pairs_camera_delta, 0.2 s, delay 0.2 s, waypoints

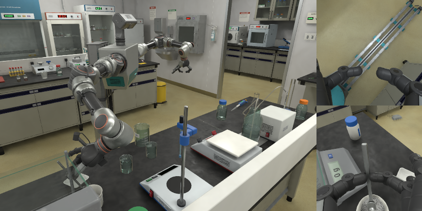R -316 233 749, -80 60 10, -16 -37 92, 2, tips 0 -12 129, 23 78 145, 0 7 130, -23 79 145. L 236 -299 1937, 11 65 75, 98 7 -20, 22, tips 0 21 129, 23 -98 133, 0 -19 131, -23 -103 129. Base. Camera 653, 0 -93 -37

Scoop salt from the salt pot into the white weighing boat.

R: position x=+9 y=+26 z=+12 rotation rx=-0.5 ry=-1.1 rz=+3.0 grip=-2 thumb thumb_x=+0 thumb_y=+6 thumb_z=-3 index index_x=+0 index_y=+0 index_z=+0 middle middle_x=+0 middle_y=-9 middle_z=-6 ring ring_x=+0 ring_y=+0 ring_z=+0 | L: position x=+1 y=+1 z=-1 grip=-1 thumb thumb_x=+0 thumb_y=+1 thumb_z=+0 index index_x=+0 index_y=-4 index_z=-4 middle middle_x=+0 middle_y=+0 middle_z=+0 ring ring_x=+0 ring_y=+1 ring_z=+0 | base forward=+0 left=+0 turn_left=+0.0
